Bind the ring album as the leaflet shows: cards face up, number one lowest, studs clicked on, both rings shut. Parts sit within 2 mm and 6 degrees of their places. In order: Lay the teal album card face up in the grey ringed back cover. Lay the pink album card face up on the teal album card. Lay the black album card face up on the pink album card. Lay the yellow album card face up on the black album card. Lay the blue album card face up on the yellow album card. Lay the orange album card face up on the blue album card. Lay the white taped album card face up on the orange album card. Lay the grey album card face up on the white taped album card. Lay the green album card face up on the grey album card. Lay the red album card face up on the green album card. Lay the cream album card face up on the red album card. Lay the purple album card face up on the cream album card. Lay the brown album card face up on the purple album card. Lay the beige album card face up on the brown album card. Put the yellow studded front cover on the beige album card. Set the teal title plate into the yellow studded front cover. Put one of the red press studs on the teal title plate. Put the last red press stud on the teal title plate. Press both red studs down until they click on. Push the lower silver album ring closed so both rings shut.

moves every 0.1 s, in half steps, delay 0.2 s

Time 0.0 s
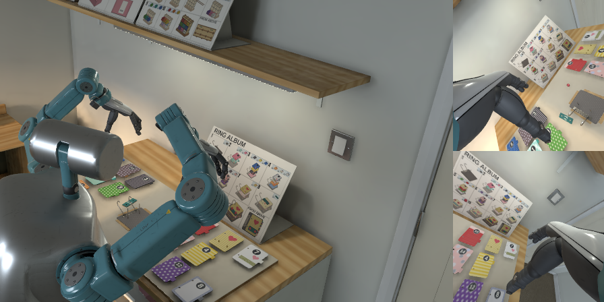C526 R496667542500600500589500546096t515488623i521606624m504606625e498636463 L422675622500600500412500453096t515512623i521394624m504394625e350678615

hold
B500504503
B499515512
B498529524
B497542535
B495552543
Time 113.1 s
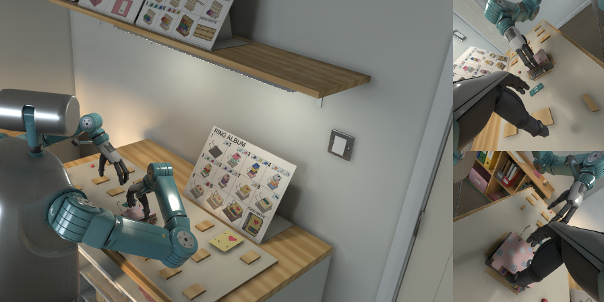C526 R440737598501600502431499572078t515499624i521592625m505592625e481714519 L408728636500600500412500548088t515505625i522401625m504402626e323708650

Ri500504500
hold
R500486500
R500462500
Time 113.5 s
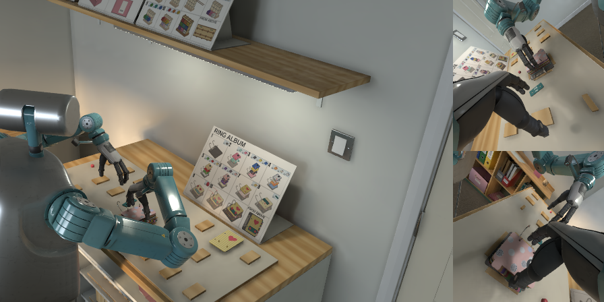C526 R440737598501600502431499572088t515495624i521599625m505598625e481714519 L408728636500600500412500548088t515505625i522401625m504402626e323708650

R517456494
R546476484
R578496475500498500500
R596504471
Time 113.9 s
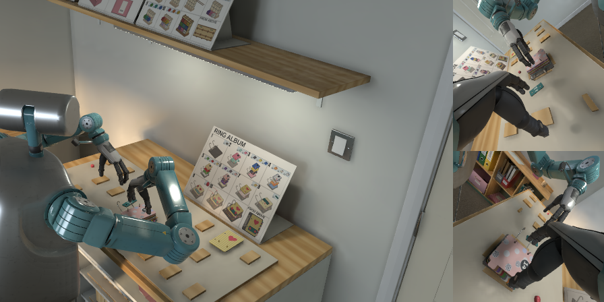C526 R442730597501600502430499572088t515495624i521599625m505599625e483711520 L408728636500600500412500548088t515505625i522401625m504402626e323708650

R603504469499498501500
R604506468499498501500
R606508466
R604512468499498499500
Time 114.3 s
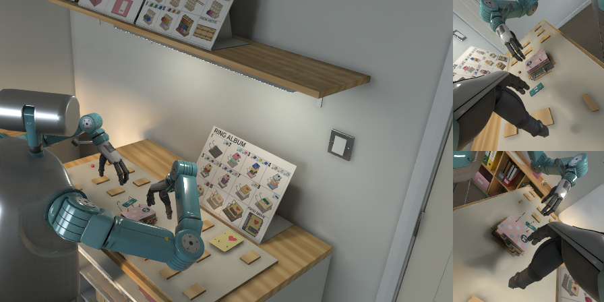C526 R462731591500600502429499571088t515495624i521599625m505599625e486709511 L408728636501600500412500548088t515505625i522401625m504402626e323708650

R604512468499498499500
R604514471500498500500
R606514469500498500500
R604516468
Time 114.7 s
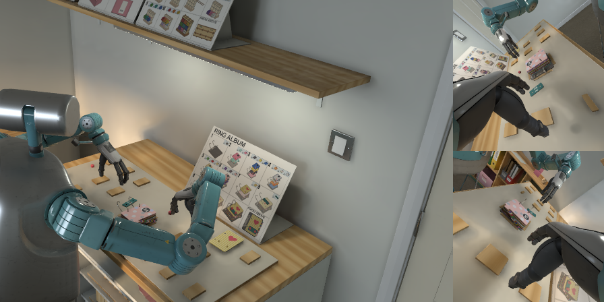C526 R484733584500600501428499570088t515495624i521598625m505599625e489707504 L408728636500600500412500548088t515505625i522401625m504402626e323708650

R604514471499498499500
R604514471499498499500
R592514475499498499500
R569510481499498499500
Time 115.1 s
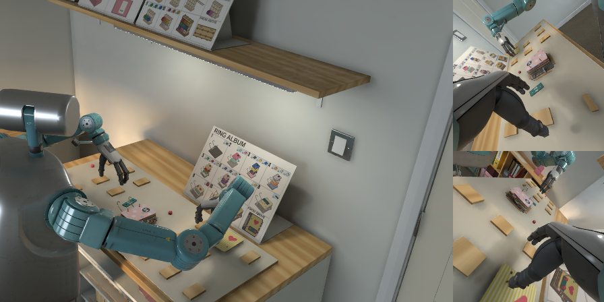C526 R506736577499600501427498569088t515495624i521598625m505599625e490704504 L408728636500600500412500548088t515505625i522401625m504402626e323708650

R542506488
hold
hold
hold
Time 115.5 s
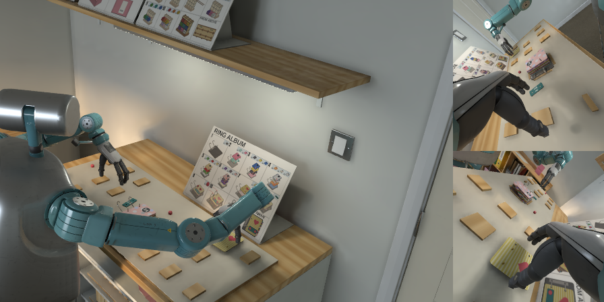C526 R519738573499600501426498568088t515495624i521598625m505599625e490698511 L408728636500600500412500548088t515505625i522401625m504402626e323708650

R500500500500500500500
hold
hold
R503516500
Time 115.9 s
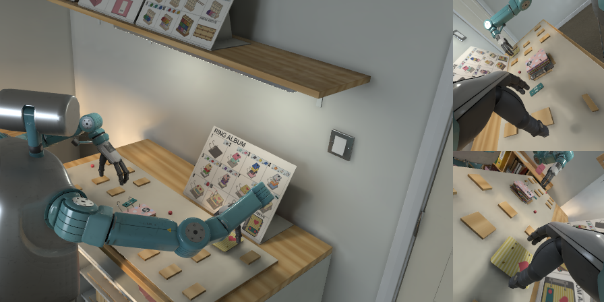C526 R519738573499600501426499568088t515495624i521598625m505599625e490698511 L408728636500600500412500548088t515505625i522401625m504402626e323708650

R504532501
R503534500
R501524499
R500512500
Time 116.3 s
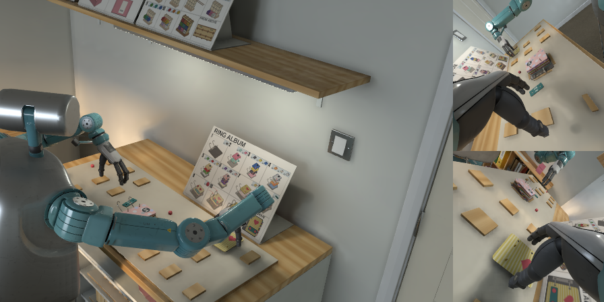C526 R519742574499600501426499568088t515495624i521598625m505599625e490699512 L408728636500600500412500548088t515505625i522401625m504402626e323708650

hold
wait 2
R499500499t500506500i500493500m500494500
R497498497i500489500m500489500
Rt500506500i500494500
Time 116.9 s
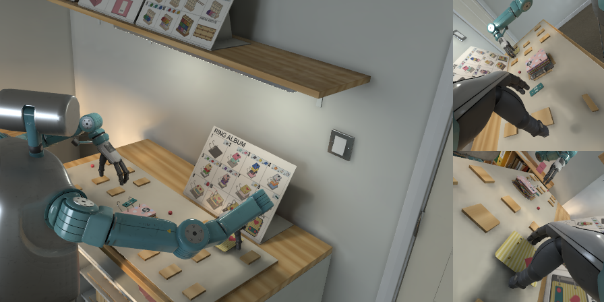C526 R520745574499600501426499568088t515495624i521598625m505599625e490700512 L408728636500600500412500548088t515505625i522401625m504402626e323708650

Rt500506500i500495500
R500500500t500504501m499501500
R500496500t500505501m499500500
R500482500
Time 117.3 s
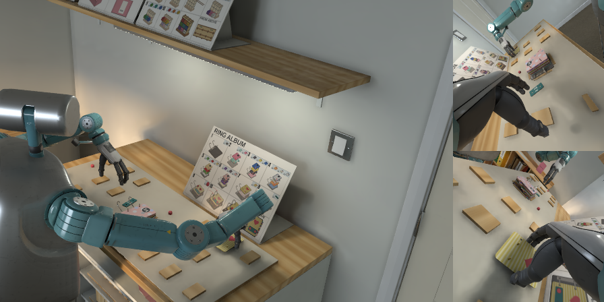C526 R519744573499600501426499568074t515501624i521590625m505589625e490701511 L408728636500600500412500548088t515505625i522401625m504402626e323708650

R496466501t500506500i500496500m500498500
R477454506e507488482
R453450513
R425460522500502500500
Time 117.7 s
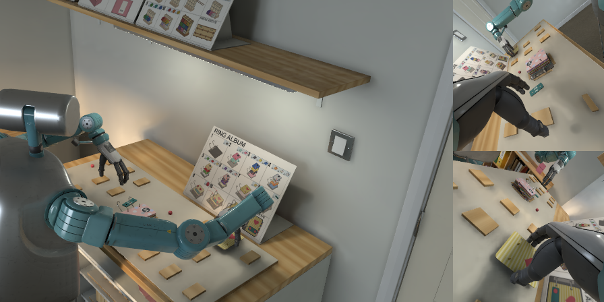C526 R519741573499600501426499568073t515502625i521590625m504590625e490700511 L408728636500600500412500548088t515505625i522401625m504402626e323708650

R407472529
R397486531
R393494532
R393498532500502503500
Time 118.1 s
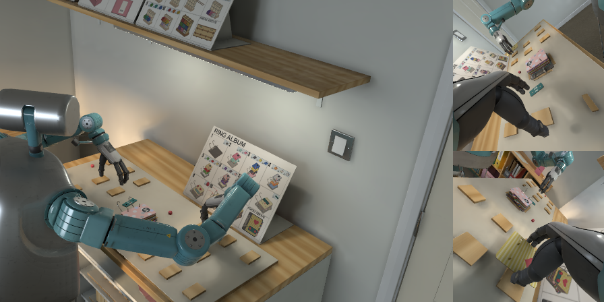C526 R505733578500600501427500568073t515502624i521589625m504590625e491701505 L408728636500600500412500548088t515505625i522401625m504402626e323708650

R391498534e494516506
R391498534501502501500e493514513
R393496532
R393494532501502501500
